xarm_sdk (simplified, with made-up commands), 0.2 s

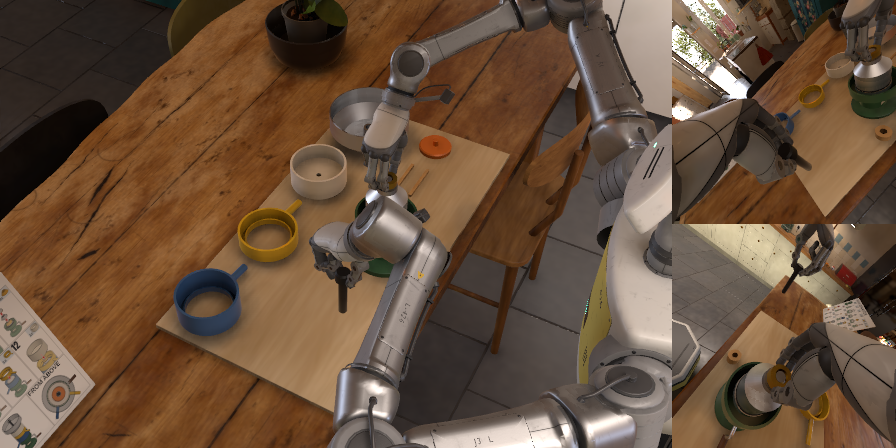R 538 -288 241, -2 -1 -100, 31 95 -1, 32, tips 14 26 134, 26 74 135, 7 74 135, -11 46 60. L 549 31 304, -1 0 -100, -87 50 0, 20, tips 15 -30 134, 26 -67 136, 7 -66 135, -11 -47 60. Base. Camera 314 924 1396, 18 -67 -72, -97 -25 -1
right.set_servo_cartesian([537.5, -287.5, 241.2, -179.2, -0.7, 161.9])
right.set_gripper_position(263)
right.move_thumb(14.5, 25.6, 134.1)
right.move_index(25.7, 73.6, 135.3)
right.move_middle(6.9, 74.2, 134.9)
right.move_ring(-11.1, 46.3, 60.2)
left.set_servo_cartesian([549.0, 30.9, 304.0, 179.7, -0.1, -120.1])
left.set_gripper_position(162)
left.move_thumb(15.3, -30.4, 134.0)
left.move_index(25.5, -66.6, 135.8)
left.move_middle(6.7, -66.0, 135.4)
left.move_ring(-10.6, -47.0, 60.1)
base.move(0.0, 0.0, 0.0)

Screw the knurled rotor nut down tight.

right.set_servo_cartesian([537.2, -286.9, 242.2, -179.9, -0.1, 146.4])
right.set_gripper_position(151)
right.move_thumb(14.4, 28.6, 134.1)
right.move_index(25.7, 72.6, 135.3)
right.move_middle(6.9, 73.2, 134.9)
right.move_ring(-11.1, 45.8, 60.3)
left.set_servo_cartesian([549.5, 31.4, 304.1, 179.7, -0.1, -120.1])
left.set_gripper_position(38)
left.move_thumb(11.2, -51.3, 127.1)
left.move_index(23.6, -55.2, 131.6)
left.move_middle(6.1, -56.6, 131.3)
left.move_ring(-10.6, -46.4, 60.2)
